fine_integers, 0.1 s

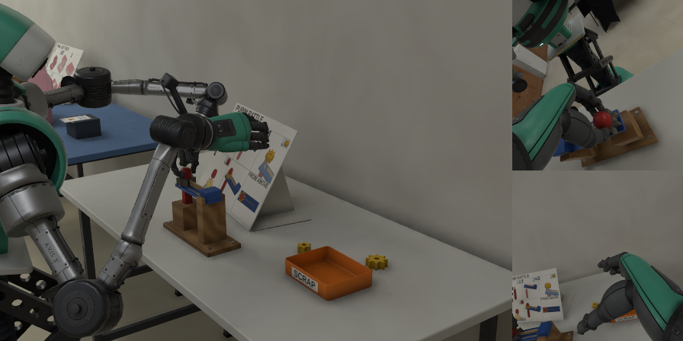R 477 -226 1130, 34 79 -51, 94 -25 24, 96, tips 15 -12 123, 21 106 124, 4 106 125, -13 107 122, -28 104 102. L 511 203 932, 1 1 -100, 97 25 1, 27, tips 15 -24 125, 24 -66 126, 6 -65 126, -10 -40 66, -21 -39 60. Base. Camera -16 -1459 1484, 38 87 -31, 91 -41 -2
47743,-22566,113038,-18128,-15929,-12468,9600,1493,-1202,12307,2112,10563,12425,394,10632,12533,-1255,10667,12163,-2813,10435,10223,51130,20268,93199,-19188,-24849,-225,2674,1542,-2379,12488,2420,-6592,12576,586,-6515,12577,-992,-4001,6564,-2099,-3870,5975,0,0,0

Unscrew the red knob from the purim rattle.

47733,-22515,113027,-18123,-15930,-12473,9600,1492,-1200,12307,2113,10562,12425,393,10631,12533,-1256,10666,12164,-2814,10435,10224,51073,20331,93162,-16710,-26561,-220,1078,1542,-3779,12188,2320,-6092,12476,586,-6115,12377,-992,-4101,6364,-2099,-3870,5775,-4,1,-1
